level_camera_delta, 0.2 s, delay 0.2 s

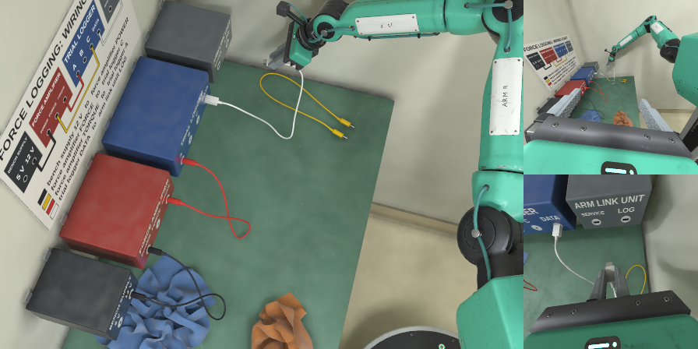R 30 1205 872, -58 81 8, 15 1 99, 16. L 0 920 -27, 9 24 97, 93 33 -17, 110. Camera 2266, 0 90 43, 100 0 0

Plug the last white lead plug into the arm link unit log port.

R446514548501515500484 L500500500500500500500
